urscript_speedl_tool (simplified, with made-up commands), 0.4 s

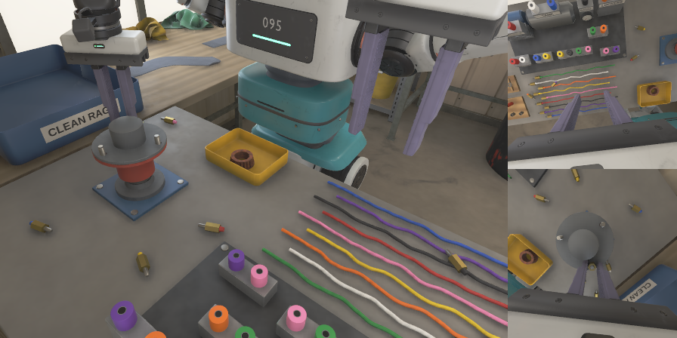R -250 342 587, 0 100 0, -100 0 4, 23. L 157 208 338, 0 100 0, -78 0 63, 56. Base. Camera 1326, 1 62 79, 100 -2 0

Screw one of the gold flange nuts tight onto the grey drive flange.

right: speedl(in_tool([0.000, 0.000, 0.000, -0.01, 0.00, -1.57]), a=5)
right: rq_move(209)
left: speedl(in_tool([0.000, 0.000, 0.000, 0.00, 0.00, 0.00]), a=5)
left: rq_move(143)
set_base([0.000, 0.000, 0.000])
